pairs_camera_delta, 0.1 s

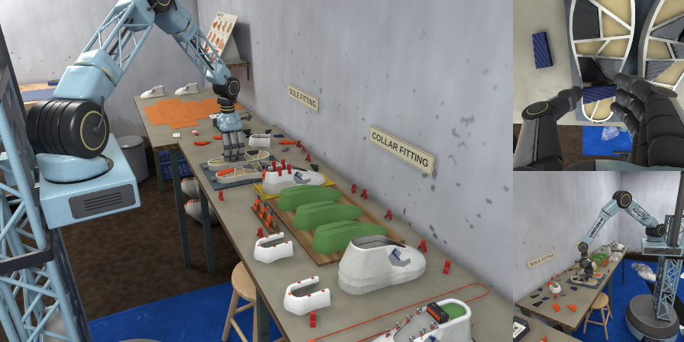R -110 -82 1661, 3 90 44, 35 40 -85, 57, tips 0 -40 176, 30 35 178, 0 41 179, -30 35 178. Base. Camera 717, -3 -90 -44

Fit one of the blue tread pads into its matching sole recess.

position x=+0 y=+1 z=+0 rotation rx=+0.1 ry=+0.0 rz=+0.0 grip=-15 thumb thumb_x=+0 thumb_y=+6 thumb_z=-1 index index_x=+0 index_y=+0 index_z=+0 middle middle_x=+0 middle_y=-8 middle_z=-1 ring ring_x=+0 ring_y=+0 ring_z=+0 | base forward=+0 left=+0 turn_left=+0.0
